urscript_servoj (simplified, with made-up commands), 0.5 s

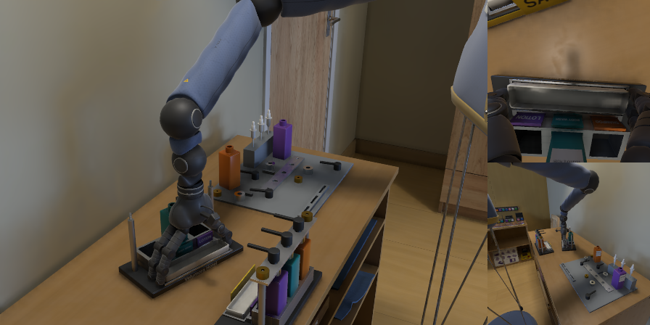R joints 76 23 -108 84 -65 -10 110, 762 -74 28, -1 1 -100, 76 66 0, 152, tips 0 -109 165, 15 109 166, -15 109 166. Torso joints 885. Base. Camera 705 1090 841, -5 -90 -43, -100 5 1
servoj([1.3292, 0.3975, -1.8912, 1.4676, -1.1289, -0.1706, 1.9215])
rq_move(0)
set_thumb([0.000, -0.109, 0.165])
set_index([0.015, 0.109, 0.166])
set_middle([-0.015, 0.109, 0.166])
set_torso([0.885])
set_base([0.000, 0.000, 0.0000])

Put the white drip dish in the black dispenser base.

servoj([1.3299, 0.3992, -1.8910, 1.4690, -1.1295, -0.1703, 1.9211])
set_thumb([0.000, -0.112, 0.162])
set_index([0.015, 0.112, 0.163])
set_middle([-0.015, 0.112, 0.163])
set_base([0.000, 0.000, -0.0001])
